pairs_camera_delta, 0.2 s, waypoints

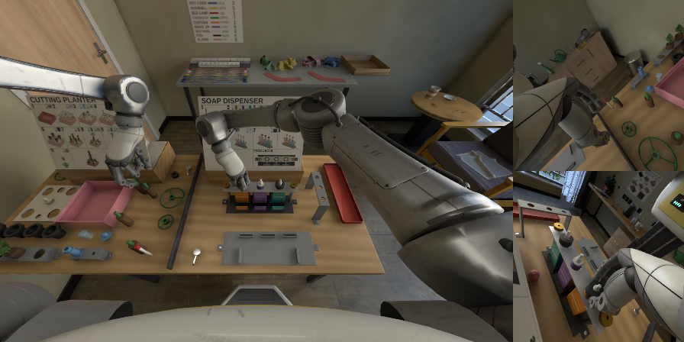R -63 43 654, 3 62 78, 58 63 -52, 28, tips 15 28 134, 25 72 135, 7 71 135, -11 47 60. L -367 7 529, 0 64 77, 22 -75 62, 50, tips 13 -17 134, 25 -84 136, 6 -84 135, -11 -43 71. Base. Head 0 50. Camera 685, 0 -64 -77

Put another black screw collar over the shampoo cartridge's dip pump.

R: position x=-1 y=-1 z=+2 rotation rx=-0.1 ry=+16.6 rz=+20.7 grip=-15 thumb thumb_x=-2 thumb_y=+19 thumb_z=-5 index index_x=-1 index_y=-11 index_z=-3 middle middle_x=+0 middle_y=-7 middle_z=-2 ring ring_x=+0 ring_y=+0 ring_z=+0 | L: position x=+0 y=+0 z=+0 rotation rx=+0.0 ry=+0.0 rz=+0.1 grip=+1 thumb thumb_x=+0 thumb_y=+0 thumb_z=+0 index index_x=+0 index_y=+0 index_z=+0 middle middle_x=+0 middle_y=+0 middle_z=+0 ring ring_x=+0 ring_y=+0 ring_z=-1 | base forward=+0 left=+0 turn_left=+0.0 | head pan=+0.1 tilt=+0.0
